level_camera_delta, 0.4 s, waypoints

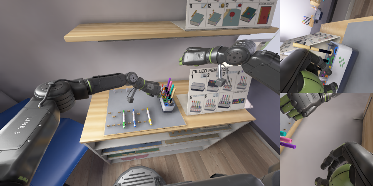R 239 270 483, 10 59 80, -99 -1 12, 8, tips 20 27 125, 21 61 126, 5 39 109, -9 34 64, -20 35 59. L 99 471 434, 29 86 42, -93 15 33, 5, tips 21 -30 125, 21 -64 126, 5 -37 69, -9 -34 64, -20 -36 59. Base. Camera 584, 0 72 70, 100 0 0

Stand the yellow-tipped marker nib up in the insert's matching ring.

R499500500500500500499t500499500i500499499m500500501r500500500l501499501 L466529478442470517499t499500500i500500500m500500500r500501500l501500501 B500500500
